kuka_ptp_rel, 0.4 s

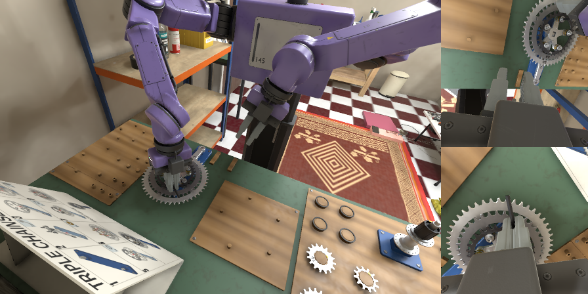R joints 105 25 51 86 -59 -64 14, 564 -142 93, 10 4 -99, 84 -53 7, 4. L joints 126 30 57 121 -61 -52 98, 422 -2 225, 16 -31 -94, 4 -95 32, 22. Torso joints 818. Base. Camera 840 99 546, -70 -28 -65, -43 90 8

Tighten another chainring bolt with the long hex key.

R: PTP_REL {A1 0.83, A2 -1.35, A3 -1.78, A4 -1.26, A5 1.28, A6 0.52, A7 7.01}
R: GRIP(0.0)
